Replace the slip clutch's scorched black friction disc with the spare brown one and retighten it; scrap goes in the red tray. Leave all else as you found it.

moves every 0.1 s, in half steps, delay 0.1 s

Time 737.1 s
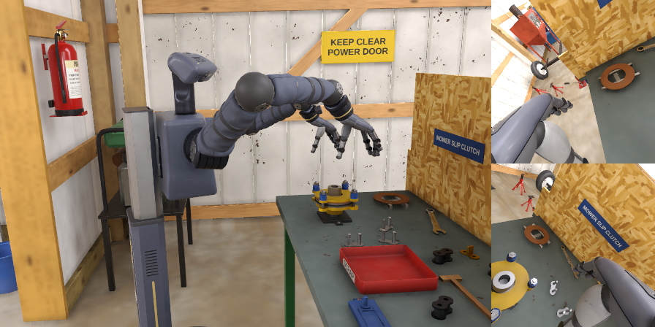C514 R586575574500600500594500534096t515488623i521606624m504606625r487607622l472604602e507521507 L581591668500600500406500466096t515512623i521394624m504394625r487393622l472396602e506572715

hold
R500498500 L500496500
R500490500e500490500 L500490500e500490500
R500480500e500480500 L500482500e500482500
R498472500e500472500 L498474500e500472500
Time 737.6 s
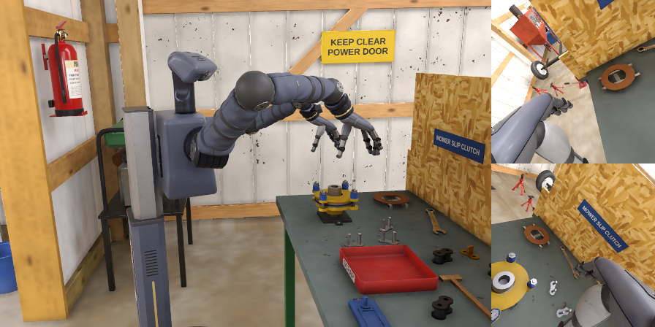C514 R586574574500600500594500534096t515488623i521606624m504606625r487607622l472604602e507520507 L581590668500600500406500466096t515512623i521394624m504394625r487393622l472396602e506571715

R498466500e500466500 L498464500e500466500
R498458500e500460500 L500456500e500458500
R500450500e498456500 L500450500e502454498
R500448500e498456500 L500450500e502454498
